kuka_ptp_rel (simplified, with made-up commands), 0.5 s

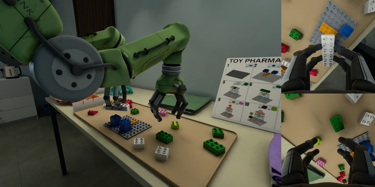R joints 0 -1 24 86 138 134 -20, 493 -164 836, 6 13 -99, -89 46 1, 55, tips 18 -35 147, 18 35 147, -18 34 147, -18 -35 147. L joints -29 -27 66 64 47 -129 110, 397 21 852, 0 0 -100, -83 -56 0, 24, tips 18 19 145, 18 -21 146, -18 -20 146, -18 20 145. Torso joints 742. Base. Camera 118 -455 1031, 63 74 -24, 75 -66 -3

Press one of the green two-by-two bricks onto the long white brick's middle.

R: PTP_REL {A1 8.95, A2 15.88, A3 -7.40, A4 -13.52, A5 5.79, A6 -10.20, A7 16.60}
R: GRIP(54.0)
L: PTP_REL {A1 -5.03, A2 2.08, A3 -0.82, A4 -0.18, A5 1.27, A6 -2.23, A7 -13.78}
L: GRIP(9.7)
